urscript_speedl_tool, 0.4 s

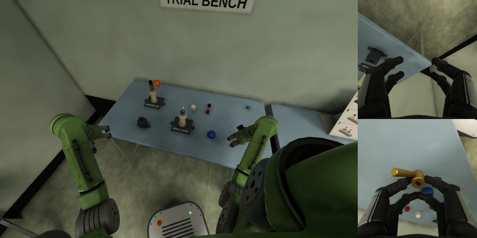R 311 677 377, -17 95 28, -84 1 -54, 20, tips 19 -16 146, 18 20 147, -18 5 141, -18 -5 141. L -397 576 338, -18 91 39, -91 0 -42, 59, tips 18 38 147, 18 -37 147, -18 -38 147, -18 38 146. Base. Head -15 52. Camera 1576, 0 79 62, 100 0 0

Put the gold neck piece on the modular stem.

speedl(in_tool([-0.228, 0.093, -0.087, 0.00, 0.00, 0.00]), a=5) # right
rq_move(243) # right
set_thumb([0.000, 0.000, 0.000]) # right
set_index([0.000, -0.004, -0.002]) # right
set_middle([0.000, 0.000, 0.000]) # right
set_ring([0.000, 0.000, 0.002]) # right
speedl(in_tool([0.000, 0.001, 0.000, 0.00, 0.00, 0.00]), a=5) # left
rq_move(136) # left
set_thumb([0.000, 0.000, 0.000]) # left
set_index([0.000, 0.000, 0.000]) # left
set_middle([0.000, 0.000, 0.000]) # left
set_ring([0.000, 0.000, 0.000]) # left
set_base([0.000, 0.000, 0.000])
set_head([0.00, 0.00])
